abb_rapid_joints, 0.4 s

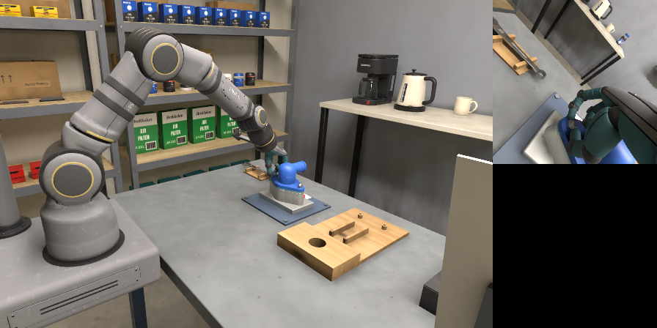R joints 12 32 17 97 -30 17 26, 595 31 890, 0 1 -100, 100 0 0, 0, tips 7 30 90, 23 47 92, 6 38 63. Torso joints 513. Base. Camera -43 -661 1266, 57 75 -34, 80 -60 2
MoveAbsJ [11.6,31.9,17.3,96.8,-30.2,17.5,26.1], vmax, fine, tool0;
g_MoveTo 0.0;
Set_thumb [7.2,29.9,90.3];
Set_index [22.7,47.2,92.1];
Set_middle [5.8,37.8,62.5];
Set_torso [512.8];
Set_base [0.0,0.0,0.0];

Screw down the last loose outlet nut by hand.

MoveAbsJ [11.6,32.0,17.2,96.8,-30.2,17.4,26.2], vmax, fine, tool0;
g_MoveTo 0.5;
Set_thumb [13.6,31.4,88.7];
Set_index [17.9,44.8,90.4];
Set_middle [5.8,37.9,62.5];
